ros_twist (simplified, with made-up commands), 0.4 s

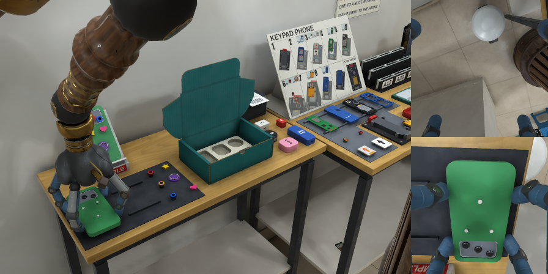R 629 -31 879, 0 0 -100, 93 38 0, 102, tips 0 -65 178, 62 5 178, 7 57 177, -63 -5 178. L 730 242 1122, 0 0 -100, 0 -100 0, 195, tips 0 110 179, 110 0 179, 0 -110 179, -110 0 179. Camera 3 489 1552, 43 -73 -52, -86 -50 0

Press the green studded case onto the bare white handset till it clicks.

right_twist: {linear: {x: 0.001, y: 0.000, z: 0.018}, angular: {x: 0.00, y: 0.00, z: 0.00}}
right_gripper: {position: 0.106}
right_thumb: {thumb_x: 0.000, thumb_y: -0.038, thumb_z: 0.005}
right_index: {index_x: 0.053, index_y: 0.009, index_z: 0.010}
right_middle: {middle_x: 0.010, middle_y: 0.046, middle_z: 0.008}
right_ring: {ring_x: -0.058, ring_y: -0.008, ring_z: 0.010}
left_twist: {linear: {x: 0.001, y: 0.001, z: -0.001}, angular: {x: 0.00, y: 0.00, z: 0.00}}
left_gripper: {position: 0.195}
left_thumb: {thumb_x: 0.000, thumb_y: 0.000, thumb_z: 0.000}
left_index: {index_x: 0.000, index_y: 0.000, index_z: 0.000}
left_middle: {middle_x: 0.000, middle_y: 0.000, middle_z: 0.000}
left_ring: {ring_x: 0.000, ring_y: 0.000, ring_z: 0.000}
